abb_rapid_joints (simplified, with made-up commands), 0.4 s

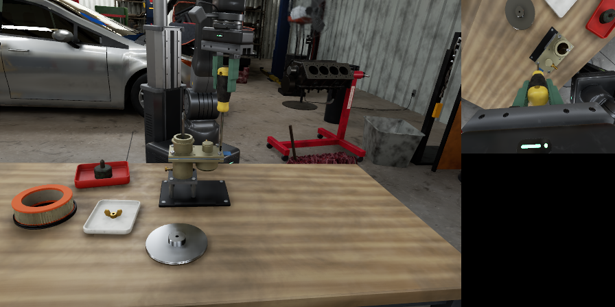R joints 31 16 73 0 90 59, 397 -282 302, 1 0 -100, -100 0 -1, 32. Torso joints 385. Base. Camera 863 -846 439, -56 73 -39, 77 63 7
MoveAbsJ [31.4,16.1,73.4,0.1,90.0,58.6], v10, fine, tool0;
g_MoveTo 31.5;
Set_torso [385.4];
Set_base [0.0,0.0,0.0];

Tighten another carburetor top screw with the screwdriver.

MoveAbsJ [31.9,16.3,73.2,0.5,90.4,4.9], v10, fine, tool0;
g_MoveTo 21.8;
Set_base [0.1,0.1,0.0];
